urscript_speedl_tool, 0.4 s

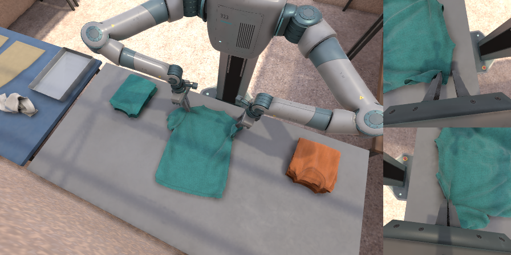R -76 957 537, 17 98 -13, -40 -5 -91, 3. L 191 949 444, -19 97 15, 41 -6 91, 34. Base. Camera 979, -5 91 40, 100 6 0

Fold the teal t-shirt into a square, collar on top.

speedl(in_tool([0.000, 0.000, 0.000, 0.00, 0.00, 0.00]), a=5) # right
rq_move(247) # right
speedl(in_tool([-0.026, -0.008, -0.099, 0.04, -0.10, 0.00]), a=5) # left
rq_move(164) # left
set_base([0.000, 0.000, 0.000])
